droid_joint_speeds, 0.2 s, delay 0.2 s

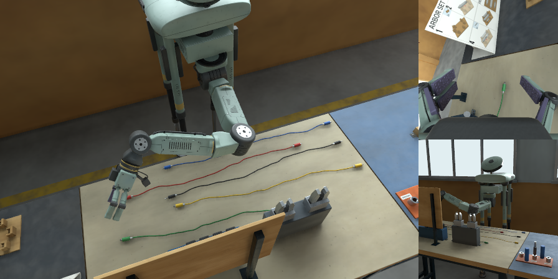R joints 0 87 71 103 -51 -72 -2, 660 -538 172, 48 -66 -58, -80 -6 -59, 120. Torso joints 603. Base. Camera 1176 -351 1099, -57 19 -80, 37 93 -4

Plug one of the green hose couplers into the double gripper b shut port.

[-0.01, -0.04, -0.02, 0.00, -0.06, -0.13, 0.08, 0.00, 0.011, 0.000, 0.000, 0.00]
